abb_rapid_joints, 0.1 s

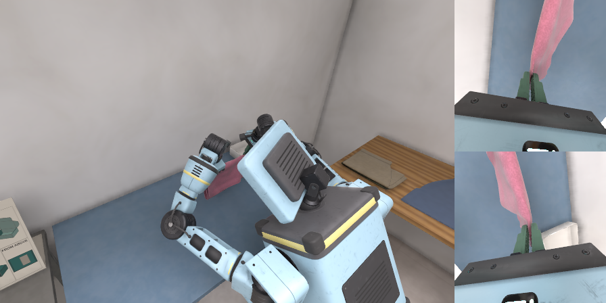R joints 126 19 -50 93 73 -115 -24, 569 -91 244, 37 12 -92, 93 -5 37, 7. L joints 125 23 -50 96 74 -115 -26, 569 118 242, 38 -13 -91, -92 -5 -38, 6. Torso joints 277. Base. Camera -105 553 911, 65 -50 -57, -60 -80 2
T_ROB_R: MoveAbsJ [126.1,18.9,-50.4,93.5,72.6,-115.4,-24.0], vmax, fine, tool0;
T_ROB_R: g_MoveTo 7.3;
T_ROB_L: MoveAbsJ [125.3,23.3,-49.7,96.1,73.9,-114.5,-25.7], vmax, fine, tool0;
T_ROB_L: g_MoveTo 5.7;
Set_torso [276.8];
Set_base [0.0,0.0,0.0];

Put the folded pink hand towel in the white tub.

T_ROB_R: MoveAbsJ [126.1,19.0,-50.4,93.6,72.5,-115.4,-24.0], vmax, fine, tool0;
T_ROB_R: g_MoveTo 4.4;
T_ROB_L: MoveAbsJ [125.3,23.3,-49.8,96.1,73.8,-114.5,-25.7], vmax, fine, tool0;
T_ROB_L: g_MoveTo 4.9;
Set_base [5.2,-32.2,-0.1];
